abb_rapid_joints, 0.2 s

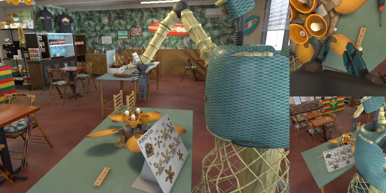R joints 154 27 -8 122 -39 -32 16, 583 -413 1051, 0 0 -100, -2 -100 0, 45. Torso joints 725. Base. Camera 462 1130 1491, 6 -96 -27, -100 -6 -2
MoveAbsJ [154.1,26.9,-8.2,122.4,-39.1,-32.3,15.5], vmax, fine, tool0;
g_MoveTo 45.2;
Set_torso [724.7];
Set_base [0.0,0.0,0.0];

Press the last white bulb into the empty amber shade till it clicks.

MoveAbsJ [156.3,28.2,-15.1,121.4,-36.4,-32.1,18.4], vmax, fine, tool0;
Set_base [-0.1,0.0,0.0];
